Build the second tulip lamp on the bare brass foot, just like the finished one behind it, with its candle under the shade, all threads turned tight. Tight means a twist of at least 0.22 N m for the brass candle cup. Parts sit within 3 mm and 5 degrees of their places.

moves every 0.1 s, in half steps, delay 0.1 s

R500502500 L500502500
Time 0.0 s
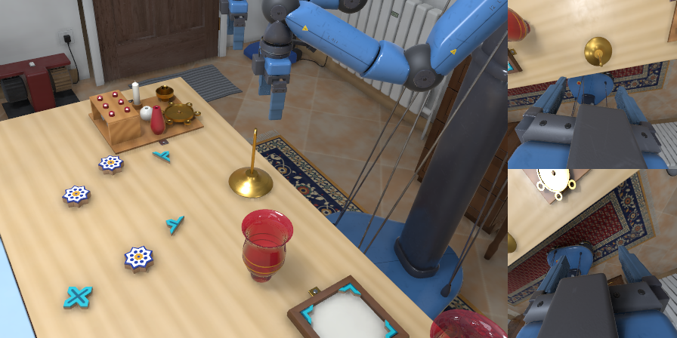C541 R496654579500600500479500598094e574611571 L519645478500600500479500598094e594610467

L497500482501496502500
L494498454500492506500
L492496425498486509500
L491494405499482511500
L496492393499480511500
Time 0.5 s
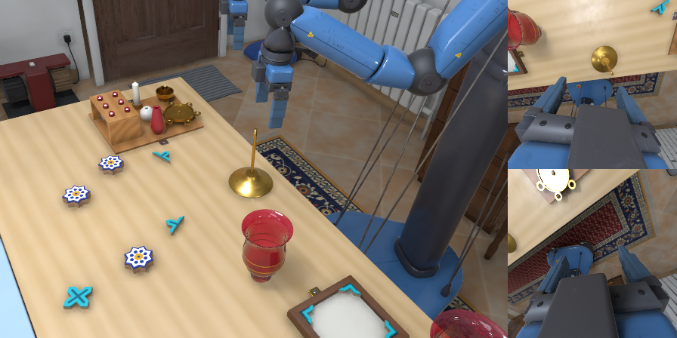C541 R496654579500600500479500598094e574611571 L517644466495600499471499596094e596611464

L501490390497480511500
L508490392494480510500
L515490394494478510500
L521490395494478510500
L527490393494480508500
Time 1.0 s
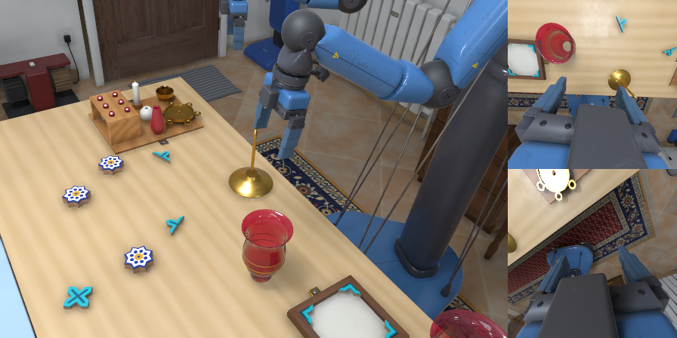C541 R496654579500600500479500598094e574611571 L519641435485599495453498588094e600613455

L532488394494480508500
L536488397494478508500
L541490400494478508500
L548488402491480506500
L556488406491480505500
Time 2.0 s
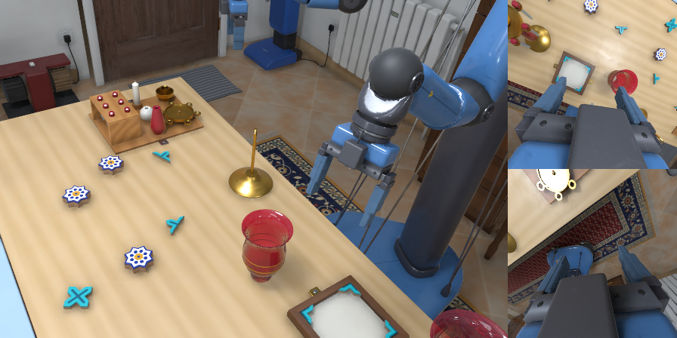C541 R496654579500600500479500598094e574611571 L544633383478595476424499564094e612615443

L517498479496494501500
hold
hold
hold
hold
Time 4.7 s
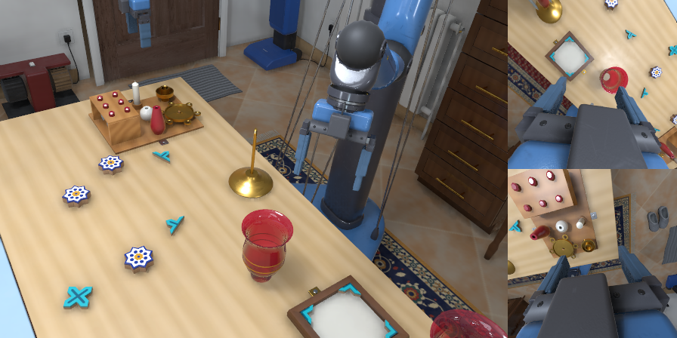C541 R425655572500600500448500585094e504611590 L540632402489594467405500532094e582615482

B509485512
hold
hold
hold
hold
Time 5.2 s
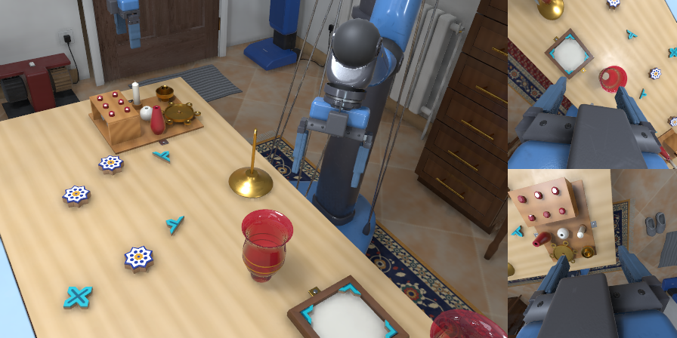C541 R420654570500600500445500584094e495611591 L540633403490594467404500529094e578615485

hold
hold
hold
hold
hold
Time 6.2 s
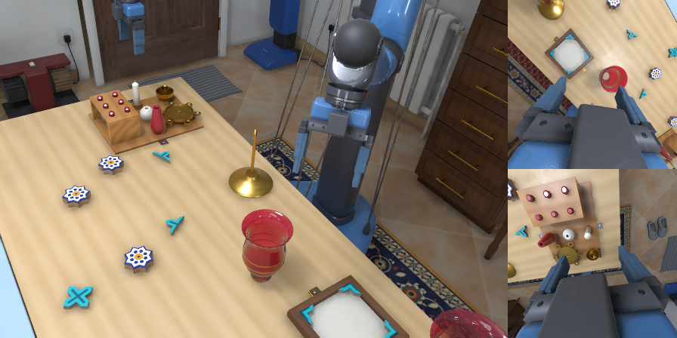C541 R423658564496600497443500582093e499613591 L540633403490594467404500529094e578615485

R548544423488494516463
R548544423486492516500
R548544425486492516500
R546544425488492516500
R540538433489494513500
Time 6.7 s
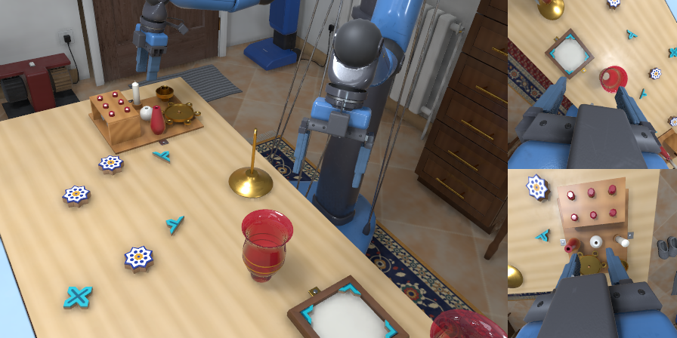C541 R436670543482597485438500578050e515618592 L540633403490594467404500529094e578615485

R533532446490496511500
R525524460492496508500
R517518473493496506500
R508510485497498503500
R503504497
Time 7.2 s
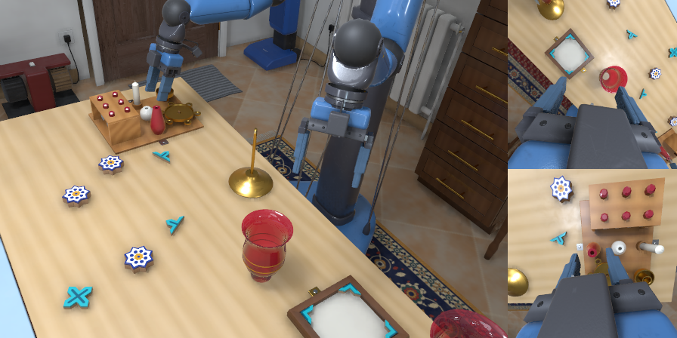C541 R444676531474594478435500576050e521619593 L540633403490594467404500529094e578615485

hold
hold
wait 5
R498504501
hold
hold
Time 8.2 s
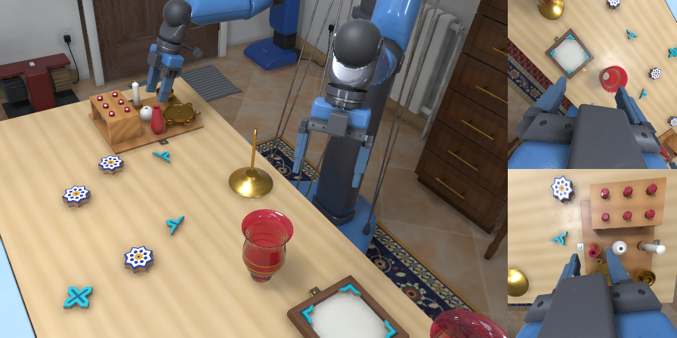C541 R444677531474594478435500576050e522619593 L540633403490594467404500529094e578615485

hold
R499526498
R499552498
R499558498
R499550498
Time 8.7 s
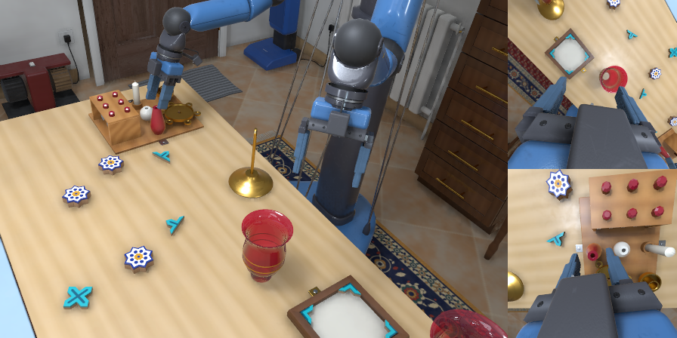C541 R443684530474594478435500576050e521619593 L540633403490594467404500529094e578615485

R500540500
R501530502
R501516502
hold
hold
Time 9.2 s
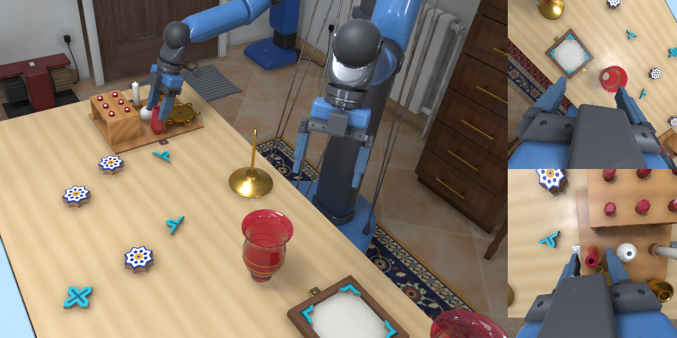C541 R443692530474594478435500576050e520618591 L540633403490594467404500529094e578615485

R500502500500500500495
hold
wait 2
R500502500500500500495
R500502500500500500495
R500502500500500500495
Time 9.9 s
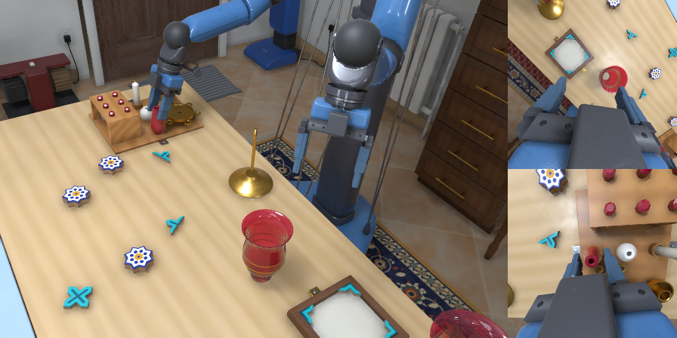C541 R443692530474594478435500576040e520618591 L540633403490594467404500529094e578615485

R500502500500500500495
R500502500500500500495
R500502500500500500495
R500502500500500500495
hold
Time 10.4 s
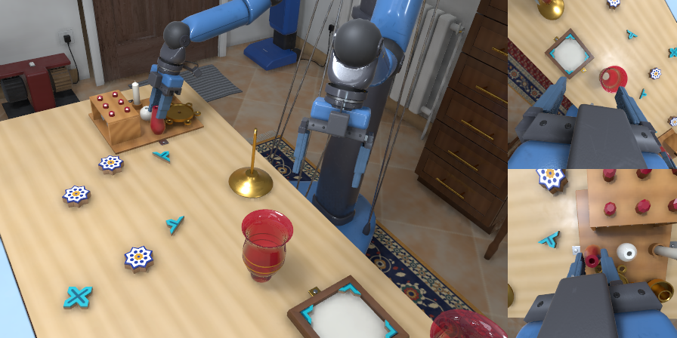C541 R443692530474594478435500576031e520618591 L540633403490594467404500529094e578615485

hold
R500502500500500500495
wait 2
R500476500
R502450499
R511432493500496500500
R526424483500490500500
R547430467500484500500
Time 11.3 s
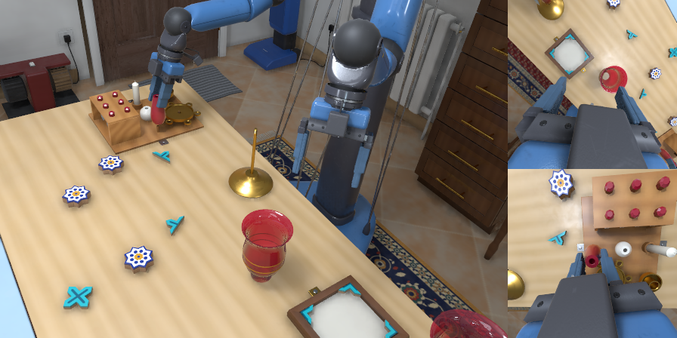C541 R445679529475594477433500574031e521619593 L540633403490594467404500529094e578615485

R564444454500476500500
R573450447500472500500
R574450445500474500500
R573450447500474500500
R573450447499472498500
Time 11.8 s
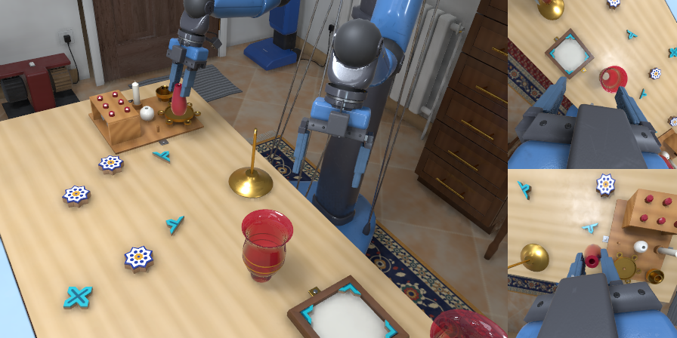C541 R463663516480594473418499557031e525619593 L540633403490594467404500529094e578615485

R575450447498472499500
R575450447498472501500
R575450447500472500500
R575452447499472498500
R578460444499472498500
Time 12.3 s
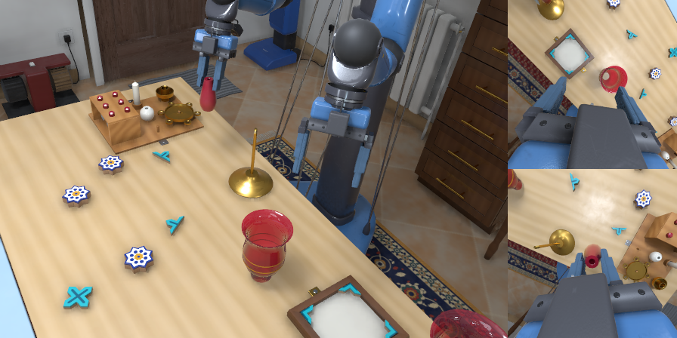C541 R484649502488594468406499534031e526619589 L540633403490594467404500529094e578615485

R582468443500470500500
R582478443500470500500
R580486443499470498500
R571494450499474498500
R559502459498478501500
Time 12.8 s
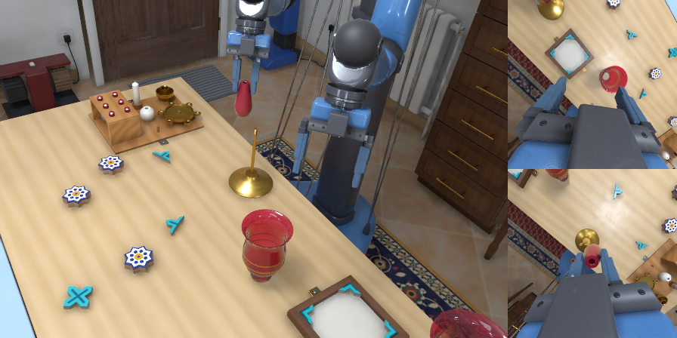C541 R506642486498594466400500507031e526617579 L540633403490594467404500529094e578615485

R536516478498488501500
R511524493
R500518500
hold
R501502502
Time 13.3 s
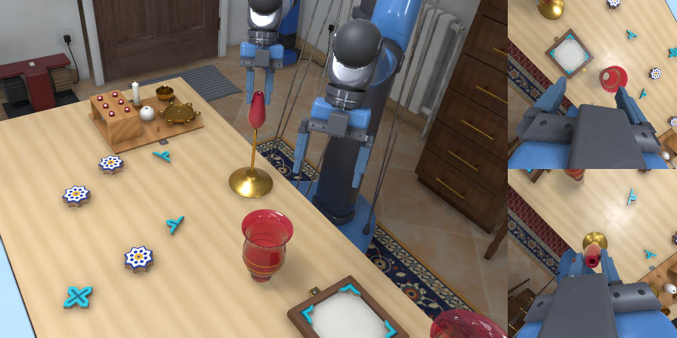C541 R512646481500594466400500499031e527616576 L540633403490594467404500529094e578615485

R501502502500498500500
hold
R500500500
hold
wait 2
R501504502
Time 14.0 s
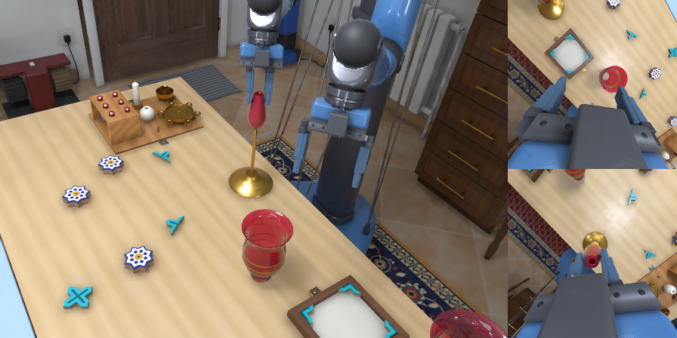C541 R512646482500594466400500498031e527616576 L540633403490594467404500529094e578615485

R501508502
R502510501
R502512501499500498500
R500512500
R500512500
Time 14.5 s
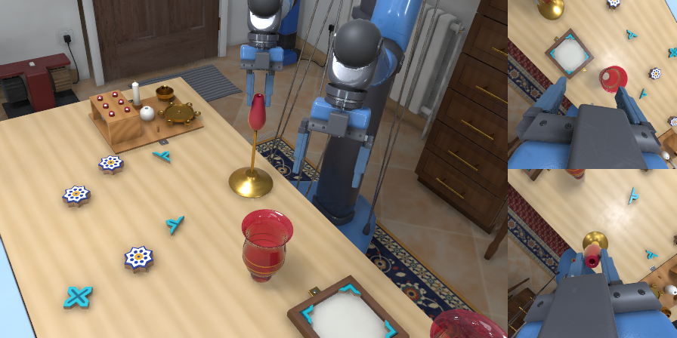C541 R512648482501594466400500498031e527616577 L540633403490594467404500529094e578615485

R500512500
R501512502
hold
hold
R501518498
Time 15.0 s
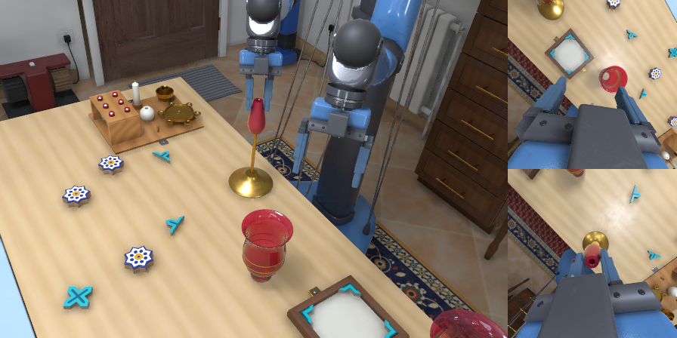C541 R512651482501594466400501498031e527617578 L540633403490594467404500529094e578615485

R501538496
R499554498
R500564500500502500500
R500570500
R501572502
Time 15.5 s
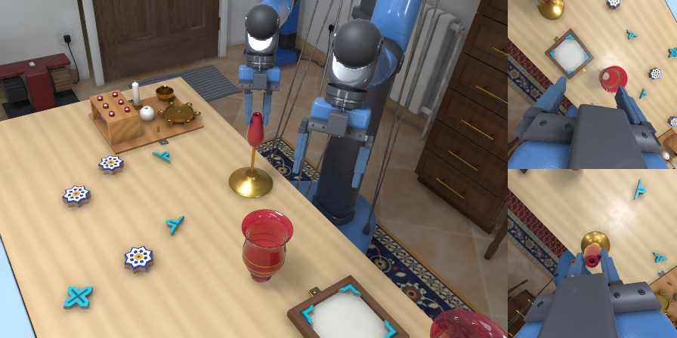C541 R512662481501594466400501499031e528617579 L540633403490594467404500529094e578615485

R501572502
R500568500
R500556500
R500542500
R501528502
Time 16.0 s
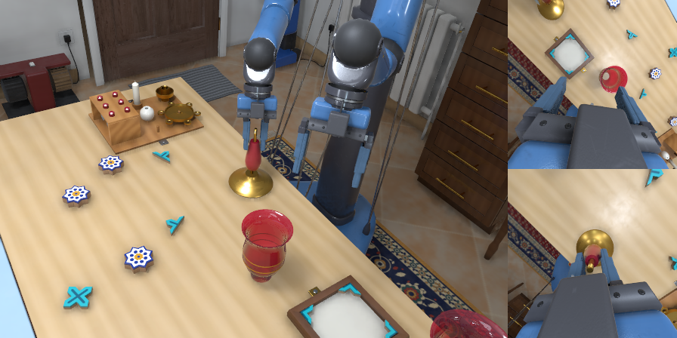C541 R512681481501594466400500499031e528617579 L540633403490594467404500529094e578615485

R501518502
R501510502
hold
hold
R500504500
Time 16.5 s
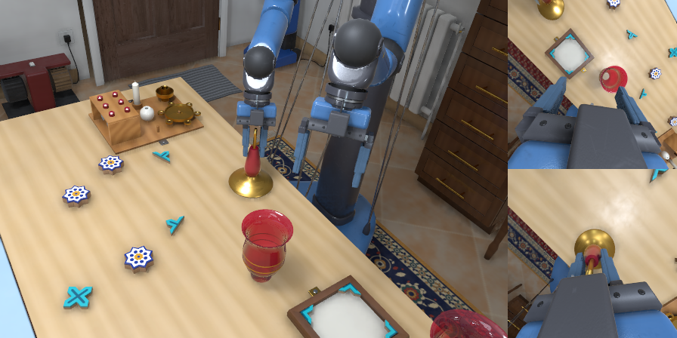C541 R512685481501594466400500499031e527617579 L540633403490594467404500529094e578615485

R500506500500500500511
hold
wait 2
R500496500
R500476508
R497458519500500500510
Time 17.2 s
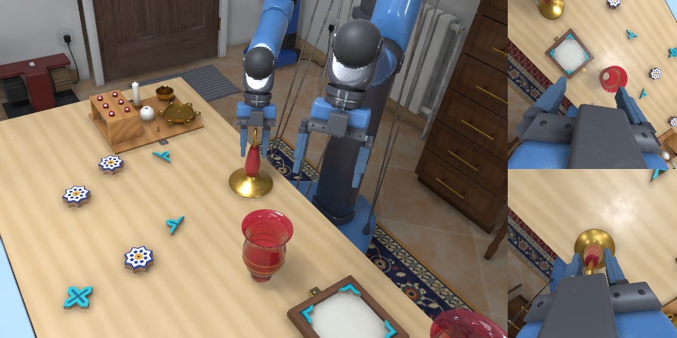C541 R512685481500594466400500499042e528617579 L540633403490594467404500529094e578615485

R484452542500506500500
R469456562502512499500
R445482566502522499500
R424508562502530499500
R415520560504532499500
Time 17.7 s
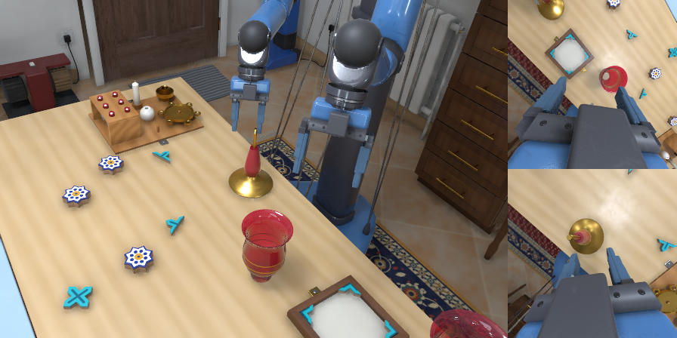C541 R505674494497594466400500509052e529619590 L540633403490594467404500529094e578615485

R412520559504532499500
R414520558504534499500
R415520560502534499500
R415520562502532499500
R415520560504534499500
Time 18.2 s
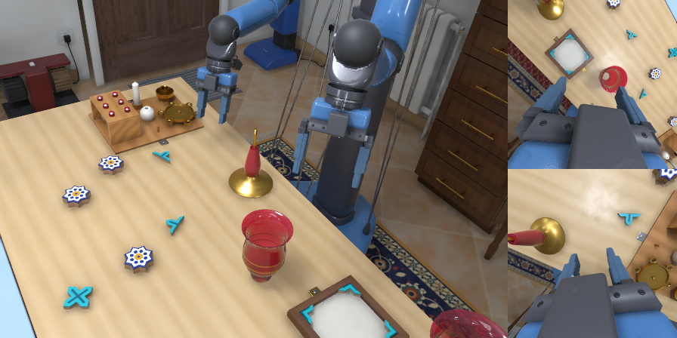C541 R481679510489595471408502539052e529620596 L540633403490594467404500529094e578615485

R413520561504534499500
R413520561502532499500
R415520560502534501500
R415518560504534501500
R415518560504532499500
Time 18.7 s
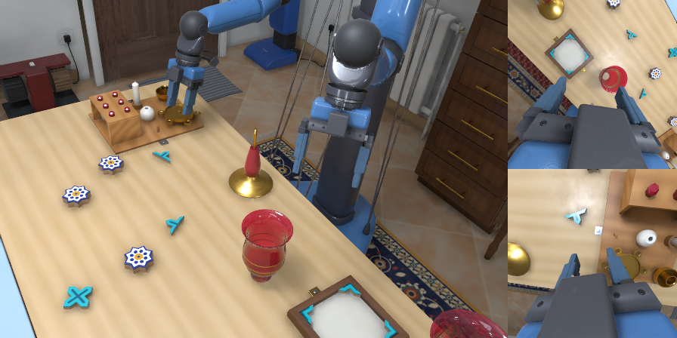C541 R458684528482596477425502566052e526619595 L540633403490594467404500529094e578615485

R417518560504532499500
R425516553504530499500
R437514544502524501500
R455512533502518501500
R471508522502512499500
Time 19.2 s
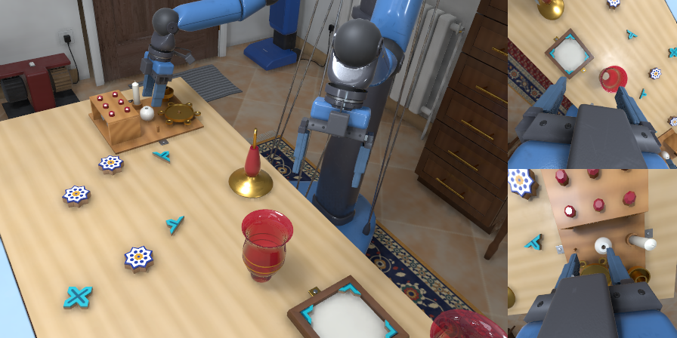C541 R436688543478596485447501584052e517618592 L540633403490594467404500529094e578615485

R485504512
hold
hold
hold
hold
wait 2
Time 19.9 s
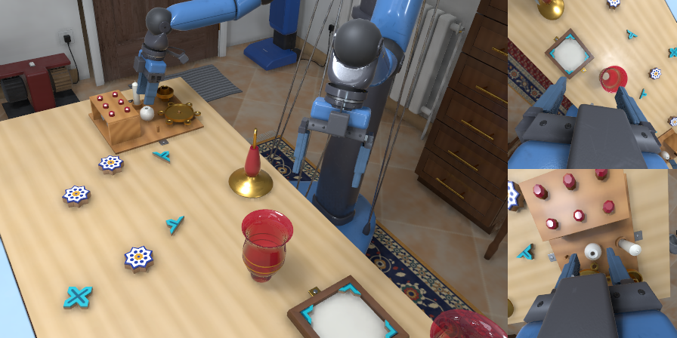C541 R433689546478597487451500587052e514617591 L540633403490594467404500529094e578615485

R499528498
R501554498500502500500
R502560499
R500552500
R500542500
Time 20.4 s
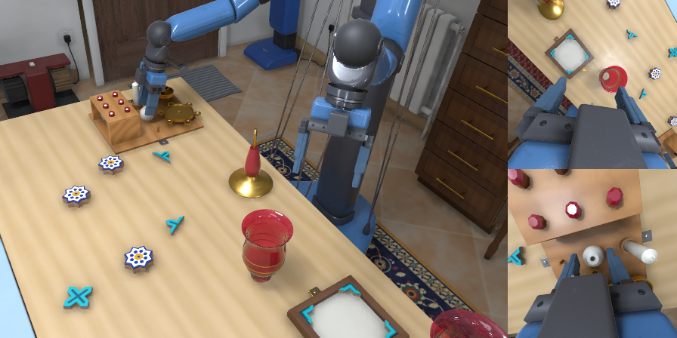C541 R433699546478597488452500588052e512617590 L540633403490594467404500529094e578615485

R500530500
R500516500
hold
hold
R500502500500500500495
hold
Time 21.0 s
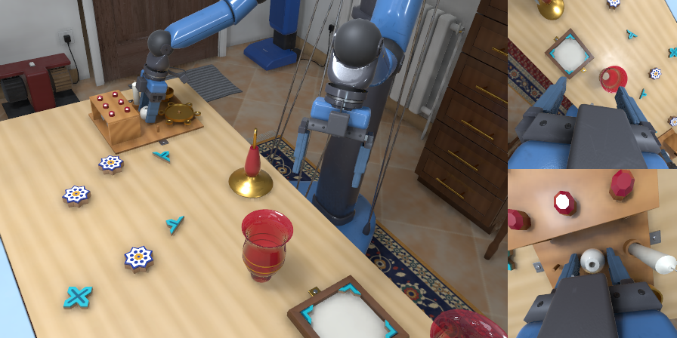C541 R433704546478597488452500588052e510616589 L540633403490594467404500529094e578615485

hold
R500502500500500500495
hold
R500502500500500500495
hold
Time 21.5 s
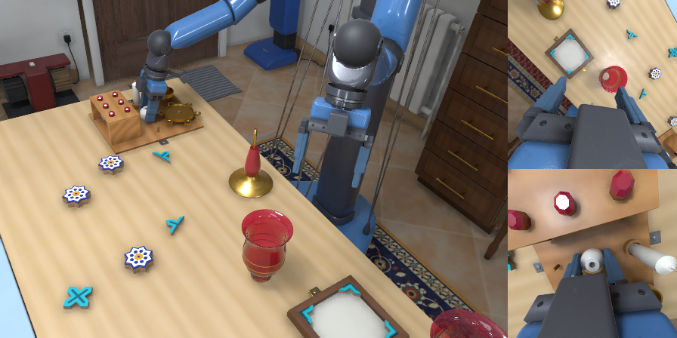C541 R433704546478597488452500588042e510616589 L540633403490594467404500529094e578615485

R500502500500500500495
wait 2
R500476500
R503450497
R522438482500492500500
R546440463500484500500
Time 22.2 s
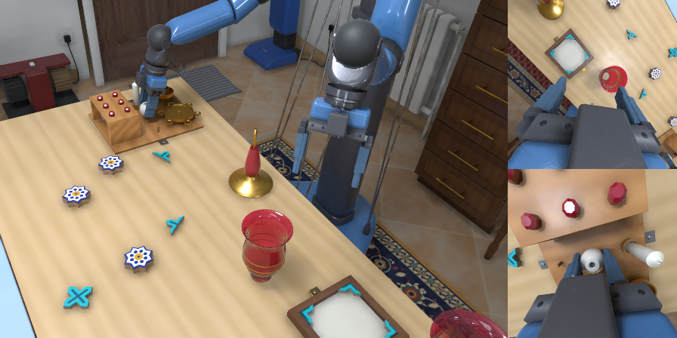C541 R433699545478597488452500588041e512617590 L540633403490594467404500529094e578615485

R563450448500480500500
R571462441500478500500
R575466438500476500500
R574466437499474498500
R576466436499474498500
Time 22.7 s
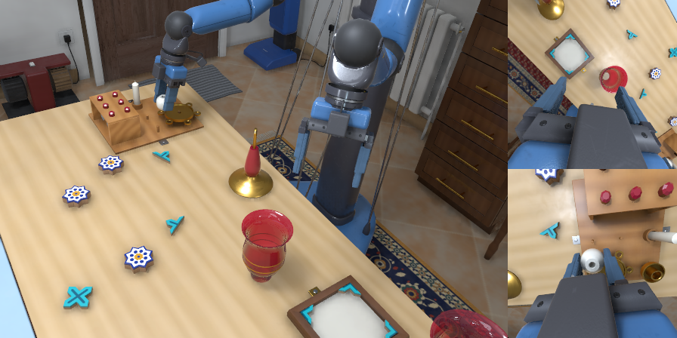C541 R450685532480597484436499577041e522619593 L540633403490594467404500529094e578615485

R576466438500474500500
R576466438500476500500
R576466438499476498500
R576464436499474498500
R574464437499474498500
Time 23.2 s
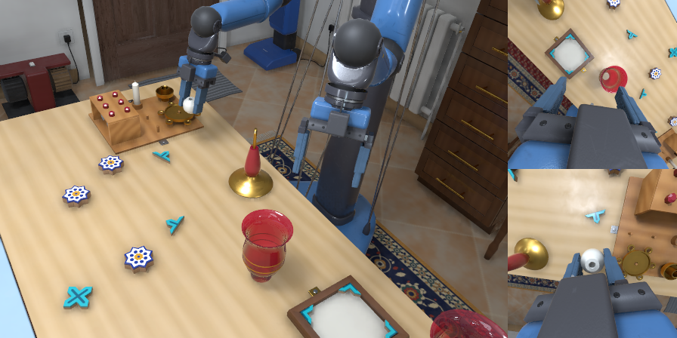C541 R471674514484597480420499559041e526619592 L540633403490594467404500529094e578615485

R576466436500474500500
R576466436498476501500
R576464438498476499500
R577464440499474498500
R575464438500474500500
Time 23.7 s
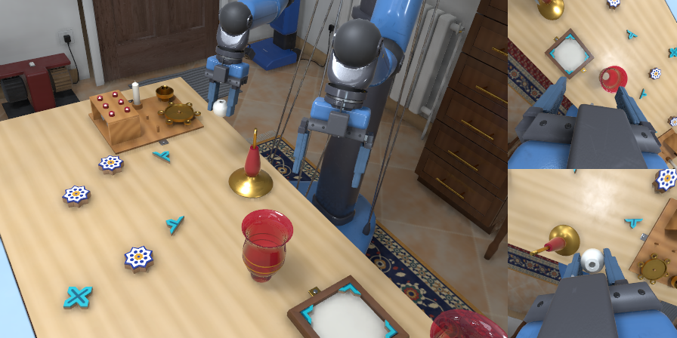C541 R492664497490597476408500539041e526618585 L540633403490594467404500529094e578615485

R573468439500476500500
R565474447499480498500
R553482457499482498500
R531504475
R512522491500496500500
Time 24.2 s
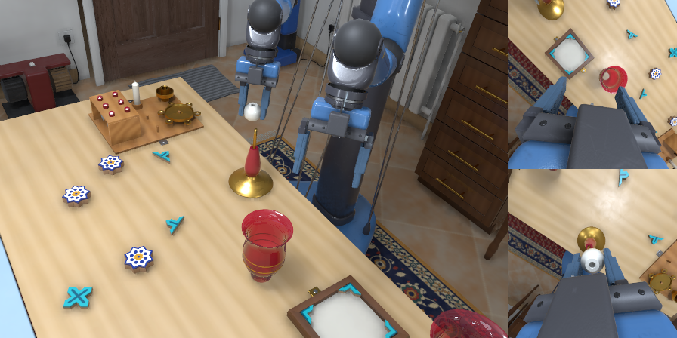C541 R511656482495597475402500518041e527615574 L540633403490594467404500529094e578615485

R502520499
hold
hold
hold
hold
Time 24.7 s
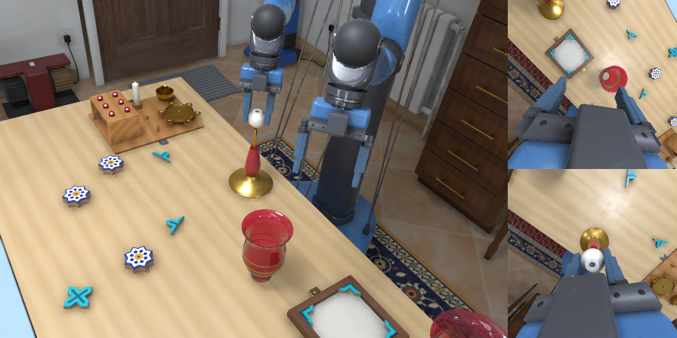C541 R512659480496597475401500516041e527615573 L540633403490594467404500529094e578615485

hold
hold
R501502502
R501506502
R501510502
R501512502
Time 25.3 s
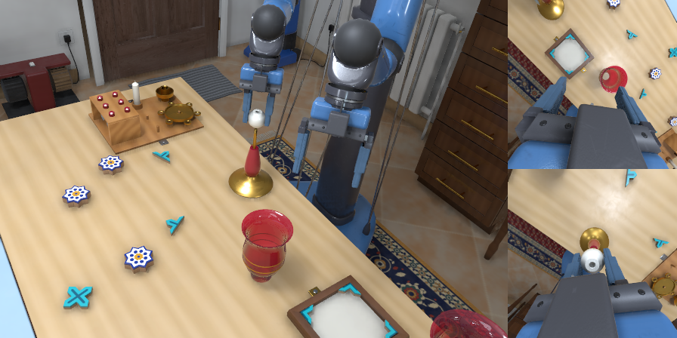C541 R512659481496597475401500516041e527615573 L540633403490594467404500529094e578615485

R501512502499500498500
R501512502
R501512502
R500512500
R501510502
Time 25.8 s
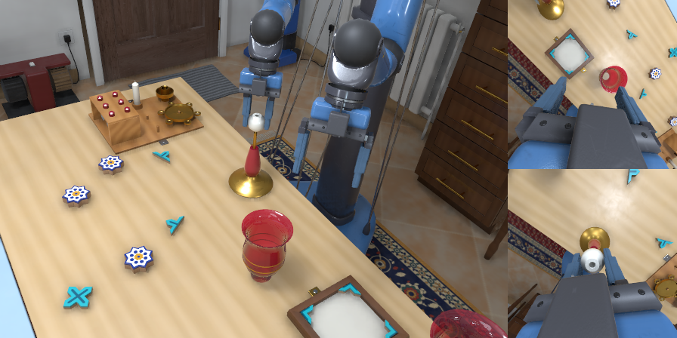C541 R512662481496597475401501516041e528616574 L540633403490594467404500529094e578615485

hold
hold
R500516500
R500532500
R500540500
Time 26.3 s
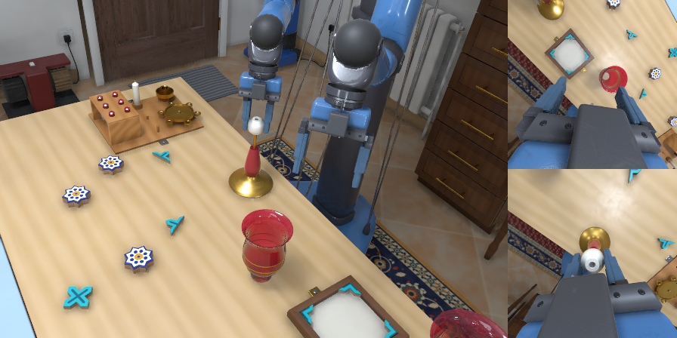C541 R512666481496597475401500516041e528616574 L540633403490594467404500529094e578615485

R500542500
R500536500
R501528502
R501522502
R501516502
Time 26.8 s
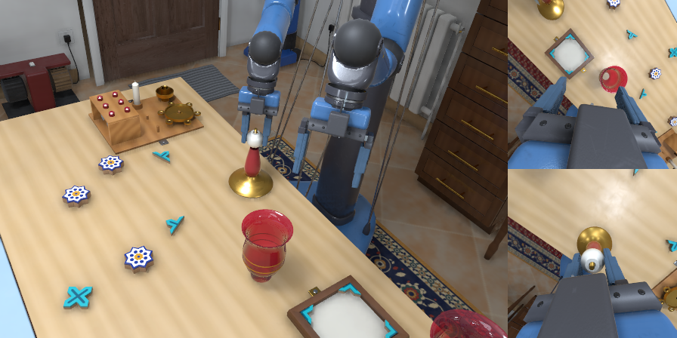C541 R512675481496597475401501516041e528616574 L540633403490594467404500529094e578615485

R501508502
hold
hold
R500504500500500500511
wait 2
R500502500
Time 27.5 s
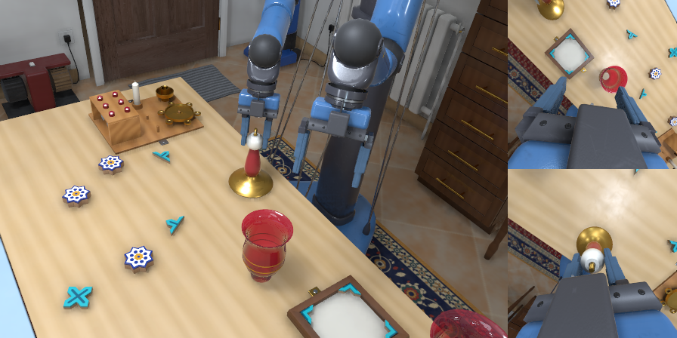C541 R512676481496597475401500516050e528616574 L540633403490594467404500529094e578615485

R500486500
R500460500
R505456517500506500540
R510476551502516499540
R513504579502522499528
